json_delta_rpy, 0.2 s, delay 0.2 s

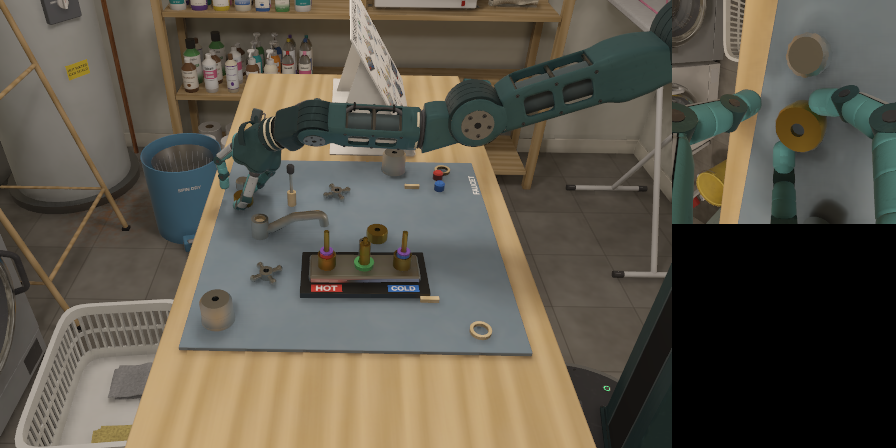R 809 103 33, 44 -5 -90, -89 9 -44, 43, tips 0 -28 153, 26 15 152, -27 16 153. Base. Camera 390 1001 680, 19 -78 -60, -97 -25 1

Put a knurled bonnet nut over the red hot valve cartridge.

{"arm": {"position": {"x": 0.2, "y": 0.1, "z": 14.6}, "grip": 0.06}}
